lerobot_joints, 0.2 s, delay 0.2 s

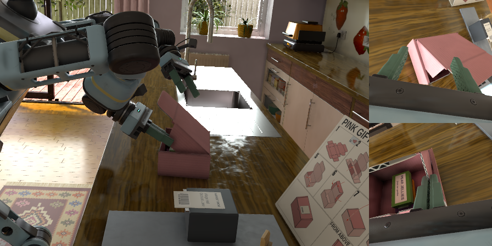R joints 140 13 -123 129 40 -98 140, 500 -92 889, 85 -19 -50, -25 -97 -5, 2. L joints 131 51 -97 107 102 -38 19, 580 112 971, 38 -67 -64, -64 -68 35, 74. Torso joints 342. Base. Camera 373 -1066 1270, 16 93 -32, 99 -15 7
{"right_j1.pos": 139.9, "right_j2.pos": 12.8, "right_j3.pos": -122.8, "right_j4.pos": 129.3, "right_j5.pos": 40.5, "right_j6.pos": -98.2, "right_j7.pos": 139.5, "right_grip.pos": 1, "left_j1.pos": 130.9, "left_j2.pos": 50.7, "left_j3.pos": -97.0, "left_j4.pos": 107.4, "left_j5.pos": 101.6, "left_j6.pos": -38.2, "left_j7.pos": 19.3, "left_grip.pos": 67, "t1.pos": 341.7, "forward.pos": 0.0, "left.pos": 0.0, "turn_left.pos": 0.0}

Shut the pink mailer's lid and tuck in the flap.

{"right_j1.pos": 139.9, "right_j2.pos": 12.9, "right_j3.pos": -122.8, "right_j4.pos": 129.3, "right_j5.pos": 40.5, "right_j6.pos": -98.1, "right_j7.pos": 139.6, "right_grip.pos": 0, "left_j1.pos": 120.3, "left_j2.pos": 38.8, "left_j3.pos": -86.6, "left_j4.pos": 86.5, "left_j5.pos": 124.6, "left_j6.pos": -51.6, "left_j7.pos": -9.1, "left_grip.pos": 99, "t1.pos": 341.5, "forward.pos": -0.1, "left.pos": 0.2, "turn_left.pos": 0.0}
